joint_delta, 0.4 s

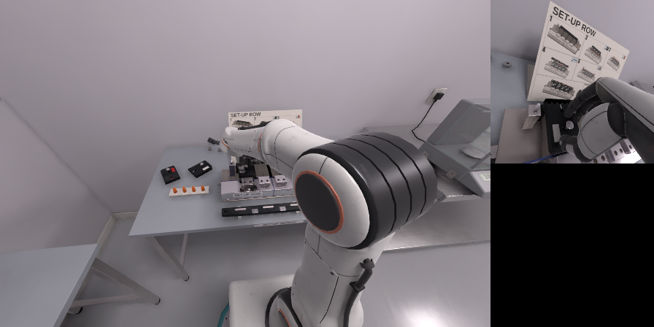R joints -17 5 116 -61 46 75, 628 81 937, 9 2 -100, 82 -57 6, 38, tips 22 37 176, 34 97 178, 9 96 178, -14 58 87, -31 57 77. Torso joints 427. Base. Head -6 42. Camera 24 148 1500, 74 -8 -67, -10 -99 0

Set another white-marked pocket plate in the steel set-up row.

R506471489531521435511t500494500i500505500m500505500r500500504l501499504 B500500500
